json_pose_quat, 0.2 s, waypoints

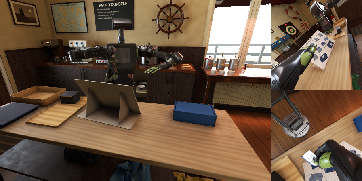R 384 -101 210, 4 -63 -78, -9 77 -63, 0, tips 16 40 124, 21 52 125, 4 50 125, -13 48 122, -27 49 109. L 465 270 228, 11 -32 -94, -33 88 -34, 30, tips 55 -104 74, 27 -144 97, 5 -154 102, -17 -145 97, -40 -123 85. Base. Camera 1461 87 518, -93 3 -36, 4 100 -1
{"right": {"position": [0.384, -0.101, 0.210], "rotation": [0.006, -0.049, 0.942, -0.333], "gripper": 0.000, "thumb": [0.016, 0.040, 0.124], "index": [0.021, 0.052, 0.125], "middle": [0.004, 0.050, 0.125], "ring": [-0.013, 0.048, 0.122], "little": [-0.027, 0.049, 0.109]}, "left": {"position": [0.465, 0.270, 0.228], "rotation": [0.025, -0.173, 0.970, -0.172], "gripper": 0.030, "thumb": [0.055, -0.104, 0.074], "index": [0.027, -0.144, 0.097], "middle": [0.005, -0.154, 0.102], "ring": [-0.017, -0.145, 0.097], "little": [-0.040, -0.123, 0.085]}, "base": [0.000, 0.000, 0.000]}

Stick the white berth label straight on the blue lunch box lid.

{"right": {"position": [0.390, -0.070, 0.209], "rotation": [0.034, -0.123, 0.937, -0.326], "thumb": [0.016, 0.049, 0.121], "index": [0.020, 0.047, 0.123], "middle": [0.004, 0.046, 0.123], "ring": [-0.013, 0.047, 0.122]}, "left": {"thumb": [0.056, -0.103, 0.074], "index": [0.026, -0.144, 0.097], "middle": [0.004, -0.154, 0.102], "ring": [-0.017, -0.144, 0.097], "little": [-0.040, -0.122, 0.085]}}
